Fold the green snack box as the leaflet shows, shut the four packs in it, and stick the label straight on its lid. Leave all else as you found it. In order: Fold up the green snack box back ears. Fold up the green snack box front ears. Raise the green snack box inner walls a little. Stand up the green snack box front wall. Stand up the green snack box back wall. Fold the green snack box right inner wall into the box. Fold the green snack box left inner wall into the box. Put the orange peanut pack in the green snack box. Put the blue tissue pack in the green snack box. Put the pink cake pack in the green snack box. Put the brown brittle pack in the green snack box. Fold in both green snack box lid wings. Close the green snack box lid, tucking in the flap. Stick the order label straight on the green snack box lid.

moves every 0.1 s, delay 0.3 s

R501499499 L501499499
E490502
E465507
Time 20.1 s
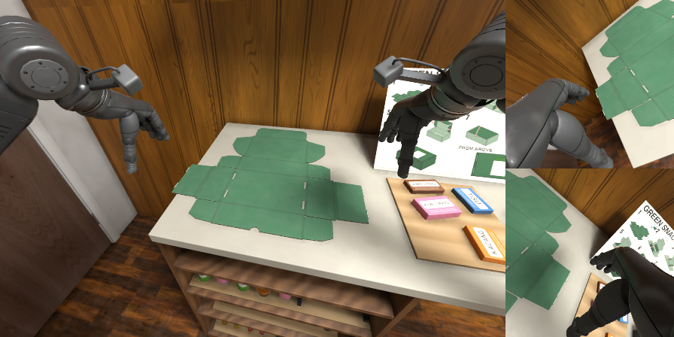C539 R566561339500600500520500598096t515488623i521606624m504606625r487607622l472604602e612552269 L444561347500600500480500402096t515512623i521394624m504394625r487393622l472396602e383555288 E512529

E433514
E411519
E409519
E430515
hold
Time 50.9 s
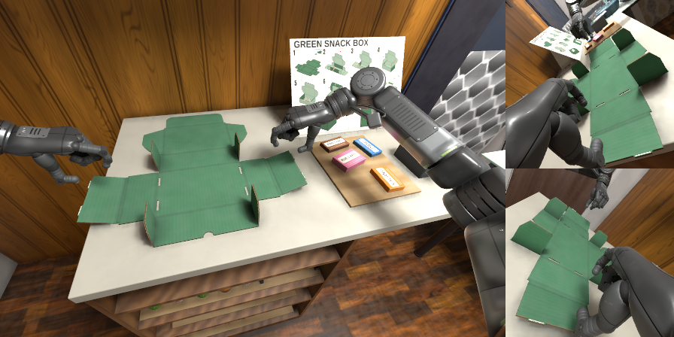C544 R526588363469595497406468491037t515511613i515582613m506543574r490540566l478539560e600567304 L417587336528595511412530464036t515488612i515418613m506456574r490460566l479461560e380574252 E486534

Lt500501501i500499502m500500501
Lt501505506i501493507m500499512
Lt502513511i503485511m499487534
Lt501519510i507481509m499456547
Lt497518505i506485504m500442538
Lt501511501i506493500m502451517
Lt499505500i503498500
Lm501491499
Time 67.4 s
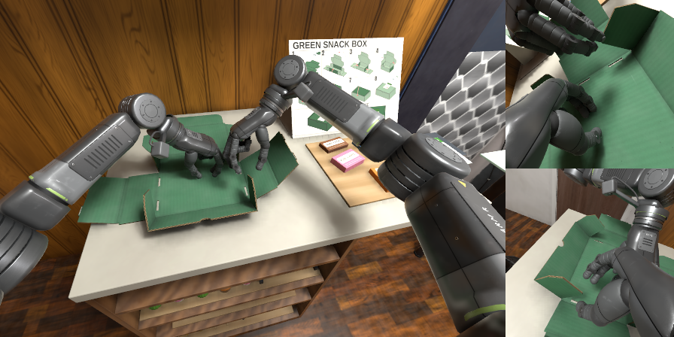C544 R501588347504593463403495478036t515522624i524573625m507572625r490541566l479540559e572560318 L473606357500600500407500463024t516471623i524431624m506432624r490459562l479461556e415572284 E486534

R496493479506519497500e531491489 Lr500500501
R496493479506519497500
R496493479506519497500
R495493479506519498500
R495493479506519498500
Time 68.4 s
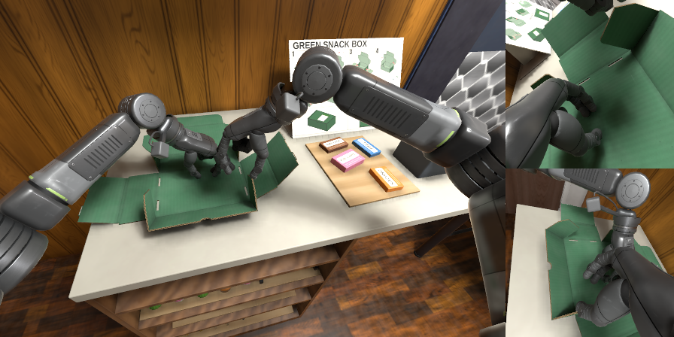C544 R498577332496598482406502535036t515521624i524573625m507572625r490541566l479539560e594550310 L472606357499600501407500463027t515473623i524430624m506431624r490459564l479460558e415572284 E486534

R489502484506519497500e484485506
R488504485507519497500e479485508
R487505486507520497500e474486510 Lt500503501
R486506487506520497500e468487511
R485507488506519497500e463487511
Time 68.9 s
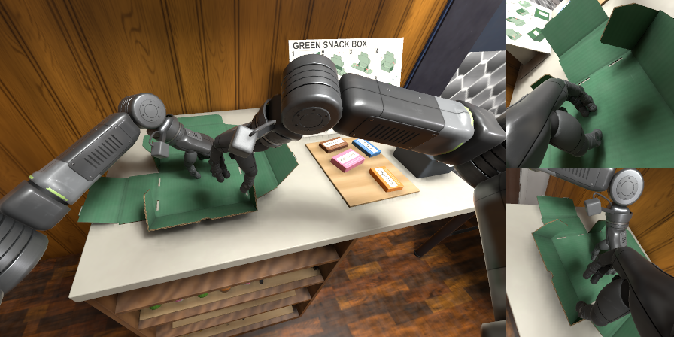C544 R493577323497600495424501564036t515521624i524573625m507572625r490541566l479539560e591544311 L472606357499600500407500463028t515473623i524430624m506431624r490459565l479460559e415572284 E486534

R485508488506519497500 Ll500500499
R485508487507519497500
R485508488506519497500
R485509488506519497500e449485503
R485515489506519497500e449483500
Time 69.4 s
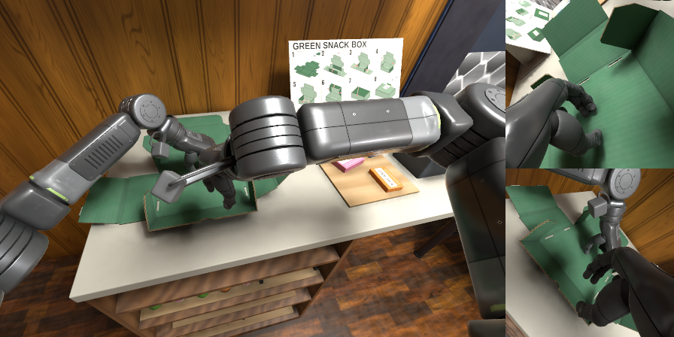C544 R488581318502600506448496585036t515521624i524573625m507572625r490541566l479539560e576538316 L472606358499600501407499463028t515473623i524430624m506431624r490459565l479460559e415572284 E486534

R486521490506518498500e450483496 Lt500504501l500500501
R490527493505513498500e460490496
R495528498e477500498
R499523500e490505500
hold
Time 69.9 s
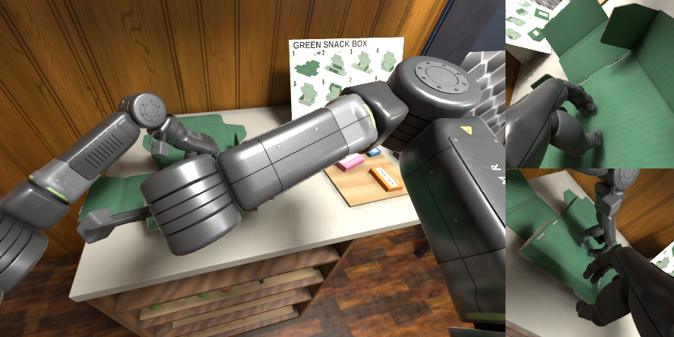C544 R482585313509599514473489596036t515521624i524573625m507572625r490541566l479539560e552531317 L473606357499600500407499463028t515473623i524430624m506431624r490459565l479460558e415572284 E486534

hold
R500499501
hold
R500501502t500503500i500496500m500496500
R499504506t500504500i500495500m500495500
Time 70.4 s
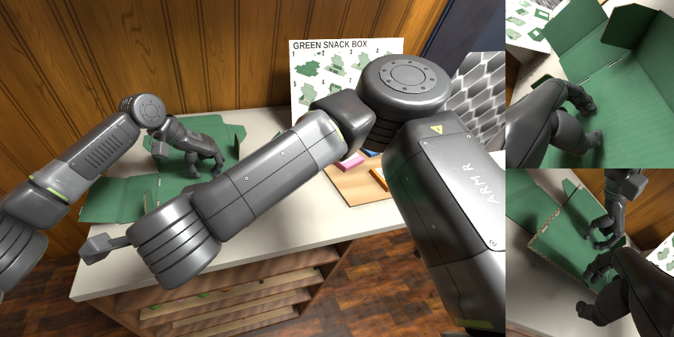C544 R480595312512598516481486597036t515521624i524573625m507572625r490541566l479539560e546532317 L473606357499600501407500463028t515473623i524430624m506431624r490459565l479460559e415572284 E486534

R498507511i500495500m500495500
R497508514500500501500t500503500i500495500m500495500
R498509514t500503500i500495500m500495500
R498509514i500495500m500495500
R498508513499500501500t500503500i500495500m500495500
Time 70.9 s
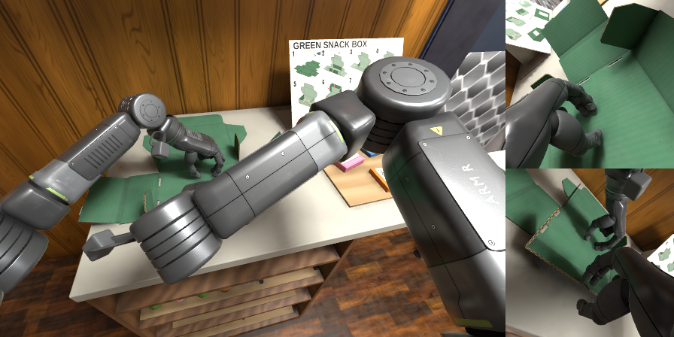C544 R480596314512598516481486597029t515525624i524568625m507568625r490541566l479539560e547533317 L473606357499600501407500463028t515473623i524430624m506431624r490459565l479460559e415572284 E486534

R498504508t500503500i500495500m500495500
Rt500503500i500495500m500495500
R500500500t500504500i500495500m500494500
Rt500504500i500495500m500494500
Ri500495500m500494500
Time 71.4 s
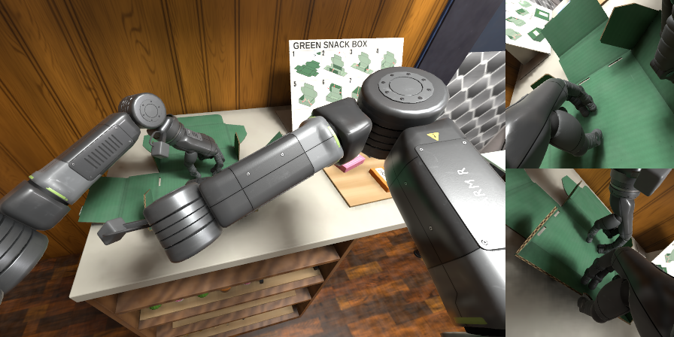C544 R479600320510598516481486597019t515528624i524561625m507561625r490541566l479539560e549536318 L473606357499600501407500463028t515473623i524430624m506431624r490459565l479460559e415572284 E486534

R500498502500500501500t500499500i500494500m500500499
R499493507499499506500t501508498i499496498m499495497r500500499l500500499
R499488513498499510500t501510497i499498498r500500498l500500498
R499487518497498513500t501513497i499498498m499494498r500500497
R498489520498498513500t501512497r500500497l501501498e530502500
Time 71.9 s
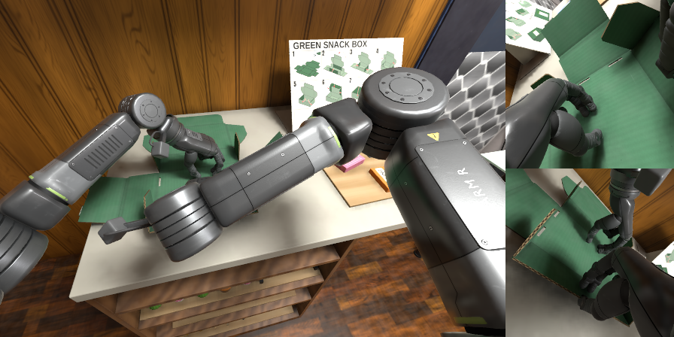C544 R479600320510598516481486597010t515530625i524554626m507555626r490541566l479539560e549536318 L473606357499600501407500463028t515473623i524430624m506431624r490459565l479460559e415572284 E486534

R497493522498498512500i499497500m500496499r500500497l501501498e525504499
R496497521499499509500t500510497i499497499
R497503517t501512497i499497499m500496499l500500498
R498509511t501513496i500497499m500496498r500501499
R499514505t501514496i500497499m500495498r499501499
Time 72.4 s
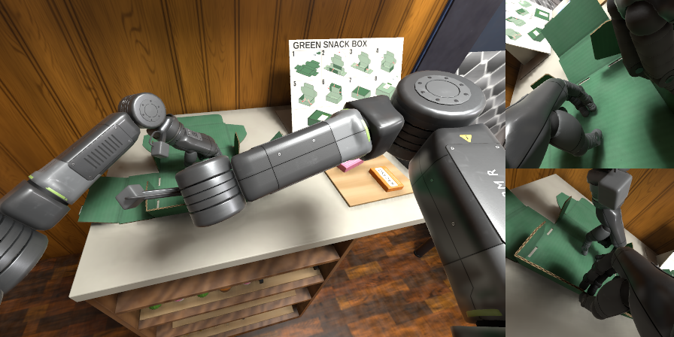C544 R477595327491599512481486597000t515535624i523550624m506550624r490541563l479540557e561536319 L472606357499600501407500463028t515473623i523430624m506431624r490459565l479460559e415572284 E486534

R500515502t501514495i499496498m499494497r499501499
R500512501t501515495i499495498r500500499l500501499
Rt501516494
R500509501t502517494i499494498m500493496r500500499
hold
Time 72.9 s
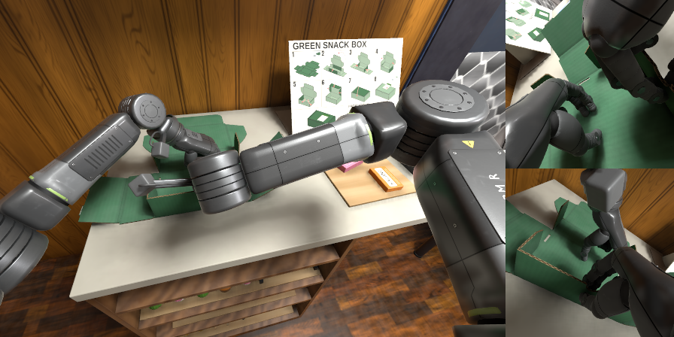C544 R476597332486598512481485597000t515536623i523549624m506549624r490541561l479540555e564539319 L472606358499600501407500463028t515473623i523430624m506431624r490459565l479460559e415573284 E486534

Rt502519493i498493497m500492496r500501498l500500499
R500510501
R500512502t502521492i498492496m498491495
hold
Rt503523490l501500499
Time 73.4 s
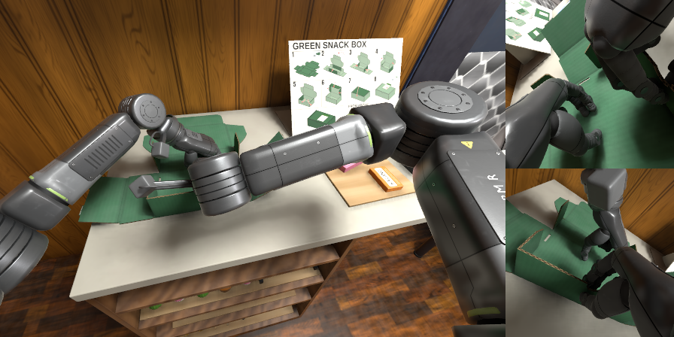C544 R476597331486598512481485597000t515536623i523549624m507549624r490542559l478541554e564540319 L472606358499600501407500463028t515473623i523430624m506431624r490459565l479460559e415573285 E486534

Rt503525490i497492496m500490495r500500499
hold
Rt504526488i497491495m502489494l500501499
Rt504527488i497490495r499501499 L496512498
Rt504528487i497489495m502488493 L496498498m500498501r500501501
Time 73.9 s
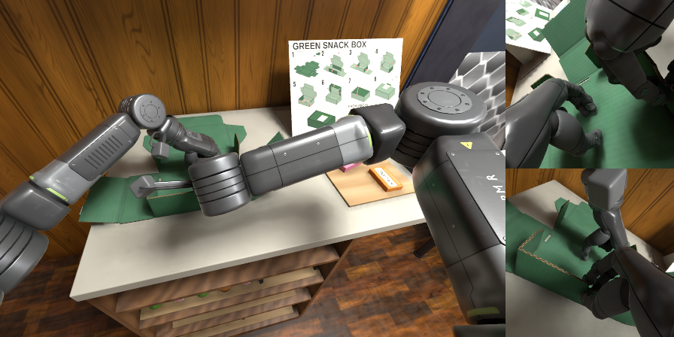C544 R476597332486598512481485597000t514537623i523548624m502549623r490542558l479541553e564540319 L472606358499600501407500463028t515473623i523430624m506431625r490459565l479460559e415573285 E486534

Rt504528487 L496482499t500505501
L497464499i501500501
L498450500499499500500m500499500
L493451499497496497500
R500511499 L487458501494492494500
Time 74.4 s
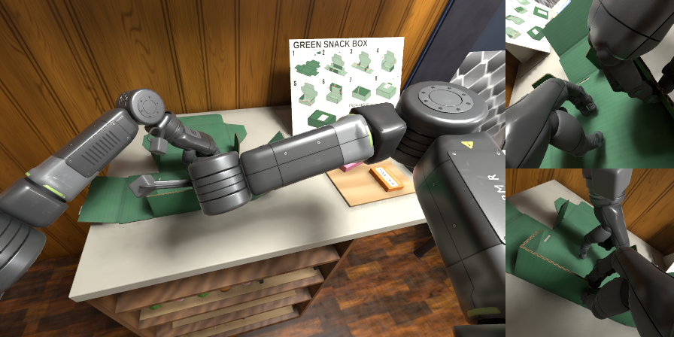C544 R476597331486598512481485597000t515538622i521549624m507550624r490543557l478542552e564540318 L471602357498600499407498463033t515477624i524429625m506429625r491460565l479460559e415571284 E486534

L481471501491488492500
L478481501490486491500
L477490501489485490500
L477493501489485490500e487499494
L477496501489485490500e487500493
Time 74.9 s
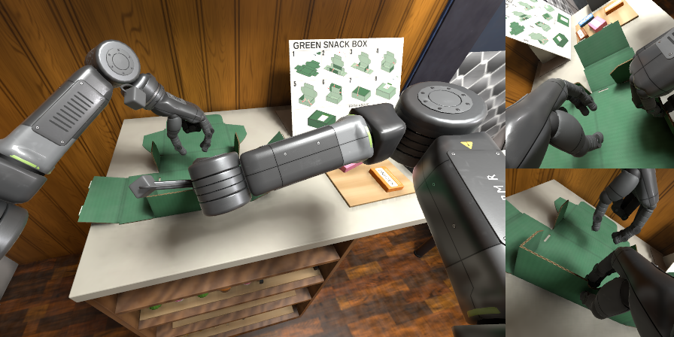C544 R476597331486598512481485597000t515538622i521550624m507550624r490543557l478542552e564540319 L467583357506599491412501452035t515478624i524429626m506428625r491460566l479460559e414561286 E486534

L478496501490485490500
L478497501490485490500
L478497501489485490500
L477497501489485490500
L478497500489485490500
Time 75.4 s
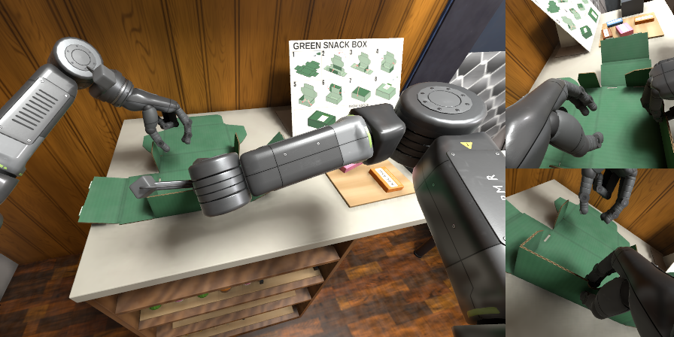C544 R476597332486598512481485597000t515538622i521550624m507550624r490543557l478542552e564540319 L457580357526594478427504432035t515478624i524429626m506428625r491460566l479460559e408562283 E486534

L477498500490485490500
L478498500489485490500
L479498501489486490500
L481498502490486490500
L483499503490485490500
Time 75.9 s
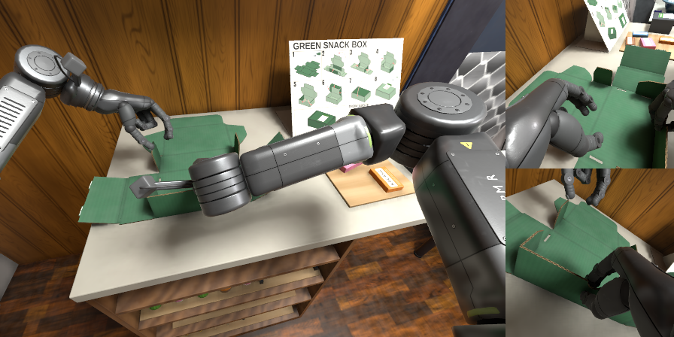C544 R476597332486598512481485597000t515538622i521550624m507550624r490543557l478542552e564540319 L448578357545584472445502417035t515478624i524429626m506428625r491460566l479460559e403564279 E486534

L485501503489485490500
L487502504489485490500
L489503506489485490500
L491503508490485490500
L493505509490486490500
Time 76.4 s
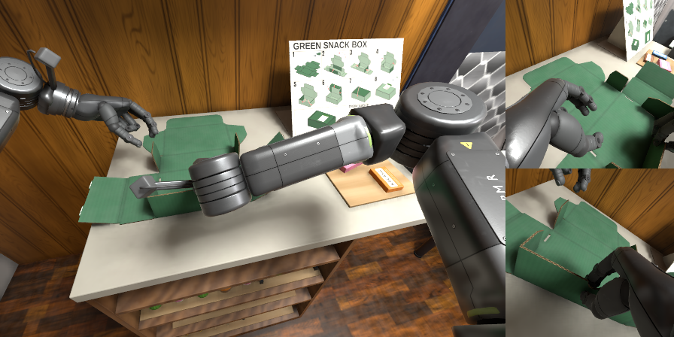C544 R476597332486598512481485597000t515538622i521550624m507550624r490543557l478542552e564540319 L439577358568568472469492405035t515478624i524429626m506428625r491460566l479460559e398567276 E486534

L495506509490485490500
L497507510489485490500e496506496
L499507511489485490500
L501507513489485490500
L502509513490485490500
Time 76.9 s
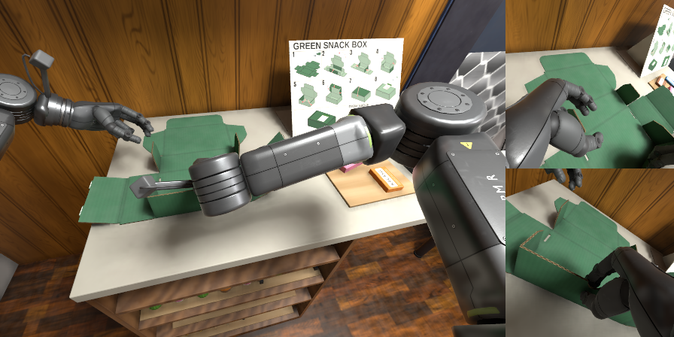C544 R476597332486598512481485597000t515538622i521550624m507550624r490543557l478542552e564540319 L436579362584551480490479403035t515478624i524429626m506428625r491460566l479460559e397570273 E486534

L503509513490485491500
L503510513490485491500
L504508513489485490500
L504510513489485490500
L503508511491487491500
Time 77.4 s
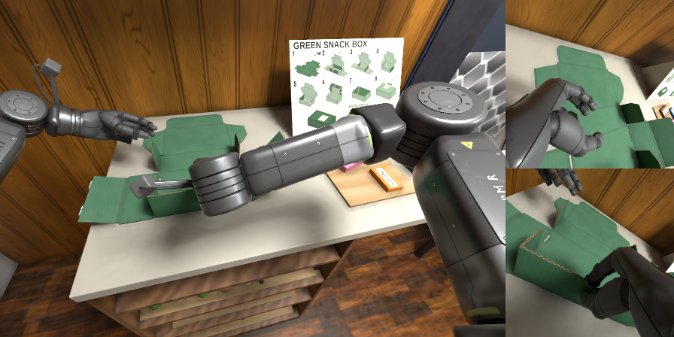C544 R476597331486598512481485597000t515538622i521550624m507550624r490543557l478542552e564540319 L437582369594534495509462408035t515478624i524429626m506428625r491460566l479460559e396574272 E486534

L502505507494492495500
hold
hold
hold
hold
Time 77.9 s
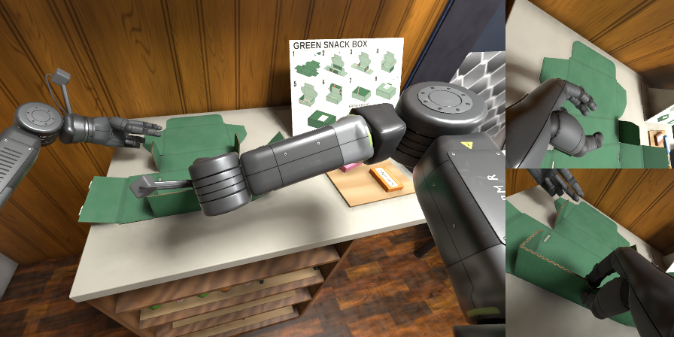C544 R476597331486598512481485597000t515538622i521550624m507550624r490543557l478542552e564540319 L438585374597522510520447418035t515478624i524429626m506428625r491460566l479460559e397577271 E486534

hold
hold
L500500501
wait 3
L505510501
L510520501
L511527497
L507523492501500500500
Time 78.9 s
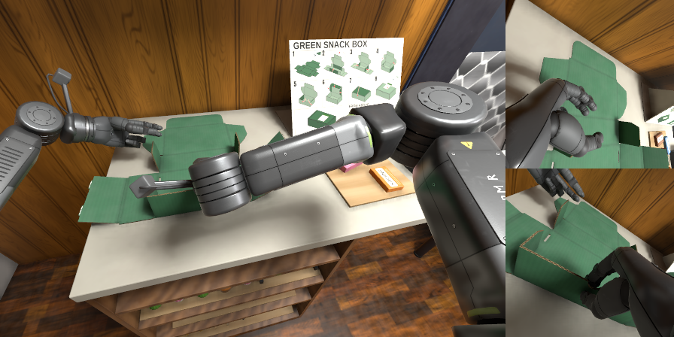C544 R476597331486598512481485597000t515538622i521550624m507550624r490543557l478542552e564540319 L438585375597522510520447418035t515478624i524429626m506428625r491460566l479460559e397577272 E486534

L504513487503499500500
L504502484505499500500e485510481
L504492483509499500500
L504489482511499500500
L505488482513499500500
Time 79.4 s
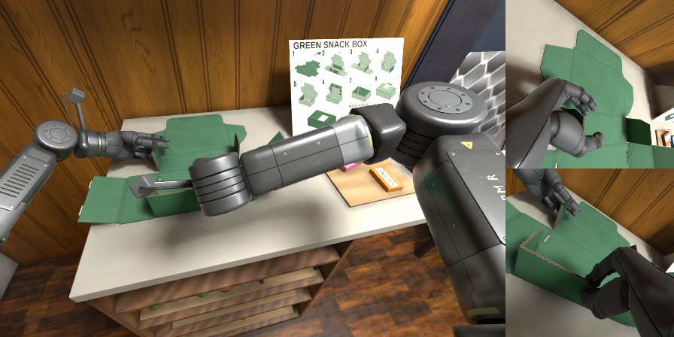C544 R476597331486598512481485597000t515538622i521550624m507550624r490543557l478542552e564540319 L442595373597522510520448417035t515478624i524429626m506428625r491460566l479460559e397583269 E486534

L506488481513499500500m500503499
L507489479512499500500m499505499
L506491478511499500500m499506499
L506493478508499499500m499507499r499500501
L507495478506499499500m499507499
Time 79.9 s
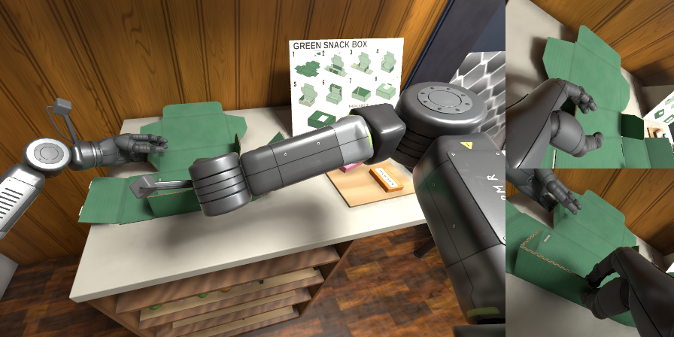C544 R476597331486598512481485597000t515538622i521550624m507550624r490543557l478542552e564540319 L444591366597520515522462410037t515478624i524429626m507424626r491460566l479460559e390588258 E486534

L507497478504499498500m499507499r499499501
L507499477503499498500m498507499
L507502477502500497500
L507504477502500497500m498506500
L506508479503499497500r500500499
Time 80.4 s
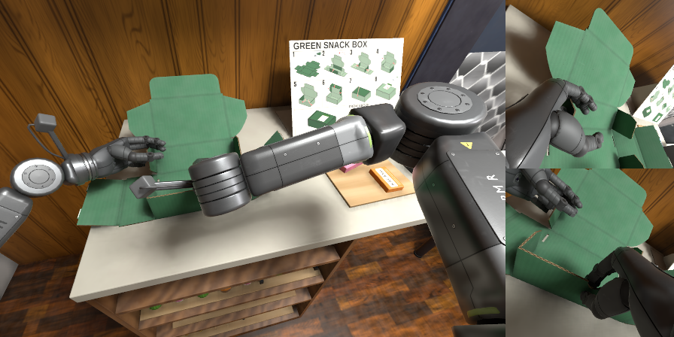C544 R476597331486598512481485597000t515538622i521550624m508550624r490543557l478542552e564540319 L446586355596517520524478405035t515478624i524429626m507427625r490460566l478460559e386592249 E486534

L505511481506499498500m498503500
L505513486511500500500m498501500r501500499
L504515492515500501500m498500500
L503516497517500502500m498499500
L501516499516500501500m498498500r500501500
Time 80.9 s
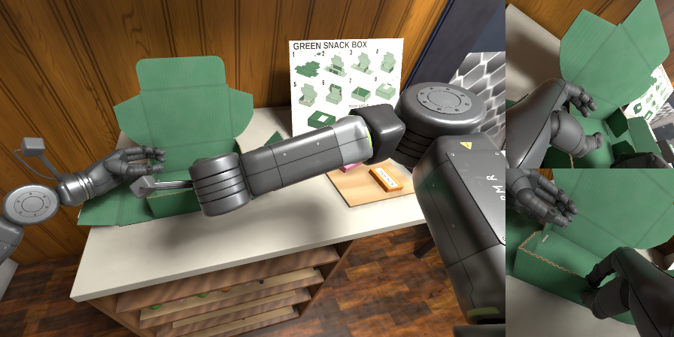C544 R476597332486598512481485597000t515538622i521550624m508550624r490543557l478542552e564540319 L449586346597512522524484404033t515478624i524429626m507432625r490459566l478460559e383596239 E486534

L500514500510500501500m498498500
Lm498498500
L500509502499500499500m498498500
Lt499501500
Lm498498500
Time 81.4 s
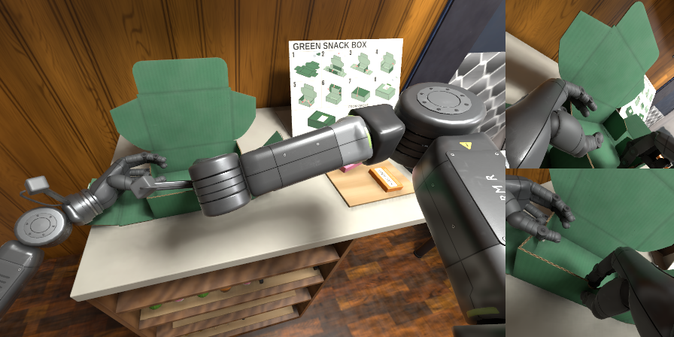C544 R476597332486598513481485597000t515538622i521550624m508551624r490543557l478542552e564540319 L450590343596509525524512404033t515478624i524429626m506430625r490460566l478460559e391608234 E486534

hold
R500501502500500500500 Lt498502501r499499500
hold
Ri499487493m497486492r500500499l500500499 Lt497502500
hold
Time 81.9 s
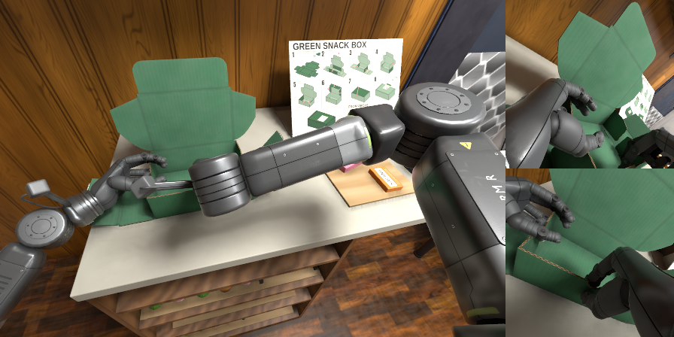C544 R476597332486598513481485597000t515538622i521550624m508551624r490543557l478542552e564540319 L450590343596509525524514404034t517477624i524429626m507428625r490460566l478460559e392609234 E486534

hold
R500500501500500500500 Lt497501500m497500500
Lr501500501
hold
Lm497501500
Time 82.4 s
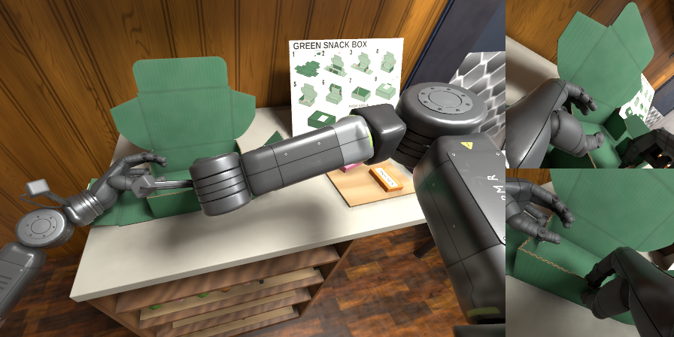C544 R476597332486598513481485597000t515538622i521550624m506551624r490543556l478542551e564540319 L450590343596509525524514404035t515478625i524429626m507427625r489460566l478460559e392609234 E486534

R500500500 Lt497501499m497501499
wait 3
Rt503524489i499488494m498487492
Rt501512496i500494498m499494497 Lm497500500r499500500
Rt500499500i499500500m499500500
Ri498501500m499501500 Lm497501501
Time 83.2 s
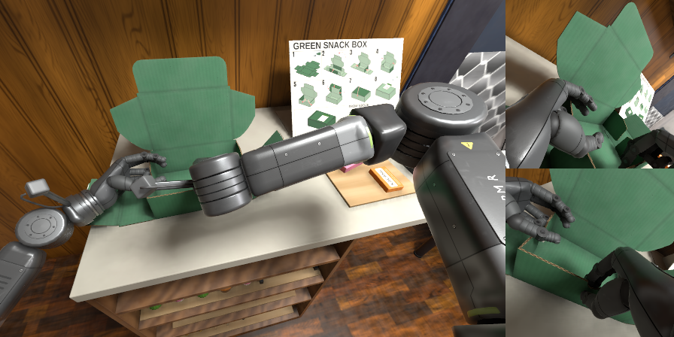C544 R476597332486598513481485597000t515538622i521550624m506551624r490543556l478542551e564540319 L450590343596509525524514404035t515478624i524429626m506428625r490460566l479460559e392609234 E486534

Rt500499500i499502500m500502500 Lt497501501r500499500
Rt500499500i500502500m500502500
Rt500497500i500504500m500504500 Lm497501500
Rt500489500i500512500m500513500r500499502l501499504
Rt500483501i501518501m500518500r500498506l500499503
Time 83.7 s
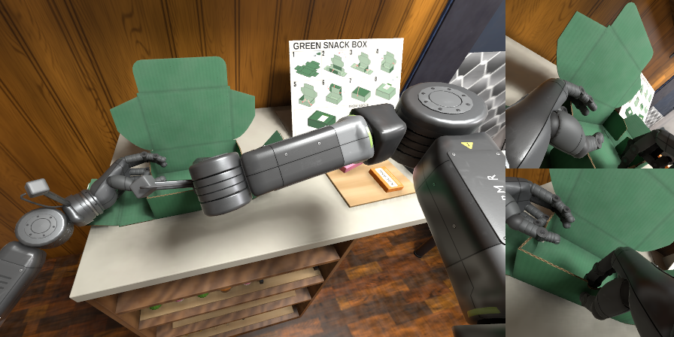C544 R476597332486598513481485597002t515536623i522552625m507553625r490543556l478542551e564540319 L450590343596509525524514404035t515479624i524429626m506428626r490460566l478460559e392609234 E486534

Ri501518501m500517500r500499504l501498506 Lt498500499
Rt500492501l500499503
Rt500498501i501505500r500500502l500500503 Lm497501499
Rl500500502
Rr500500502 Lt497500500
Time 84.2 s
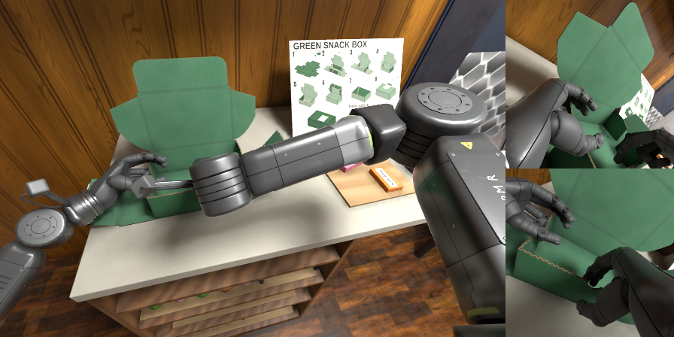C544 R476597332486598513481485597029t515524623i522566625m506568625r490541560l478541554e564540319 L450590343596509525524514404036t515479625i524429626m506428626r490459566l478460559e392609234 E486534

Rr500500502 Lr500501500
Rr500500502l501500501
Rr500500502l501500501
R500496500499500499500 Lm498500500
R501492499498501499500r500499501
R501481499r500499501
R502471498 Lr500499500
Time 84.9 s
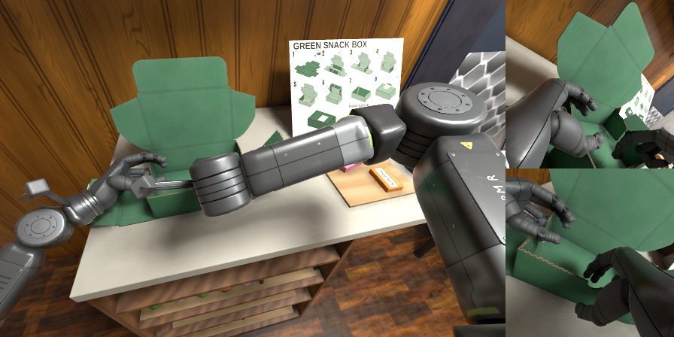C544 R476597332486598513481485597041t515519625i523574625m507574625r490541565l479539559e564540319 L450590343596509525524514404035t515478624i524429626m506429625r490460566l478460559e392609234 E486534

R512468498501495500500
R526473496502489501500e543489490
R541482496503484502500e563495483 L500509501m497499501
R549489495503481503500
R552493496504480503500
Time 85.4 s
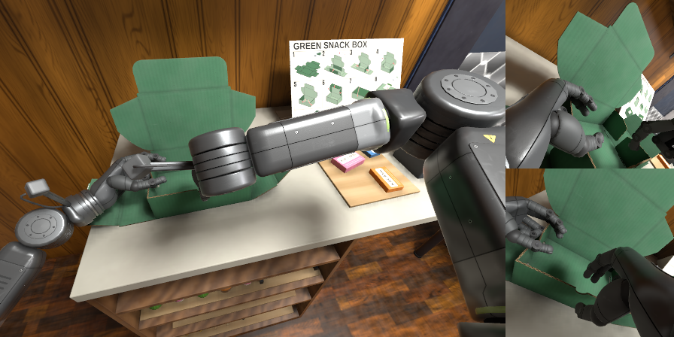C544 R479587331486598512478486596041t515519625i523574625m507574625r490540566l479539559e567535318 L450590343596509525524514404035t515478624i524429626m506429625r490460566l478460559e392609234 E486534

R553495496503479503500
R553494496504479503500
R552495496503479503500 Lm498500499
R552495496504479503500
R551495497503479503500 Lm498501499
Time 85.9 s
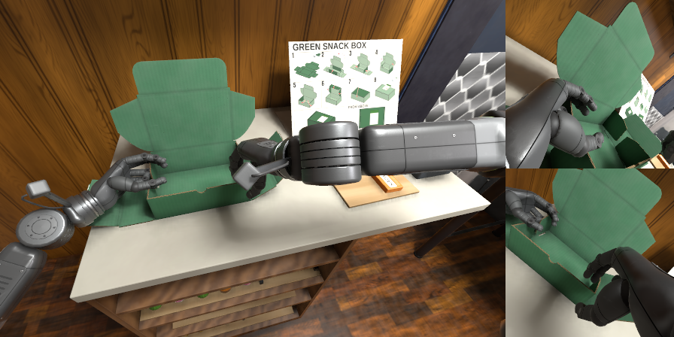C544 R499582329479597512452479586041t515519625i523574625m507574625r490540566l479539559e600538305 L450590343596509525524514404035t515478624i524429626m506427626r490460566l478460559e392609234 E486534

R548497501504479502500 Lr500501500
R544500508504479502500
R538504516504479502500
R533507523504479503500
R529509528504478503500
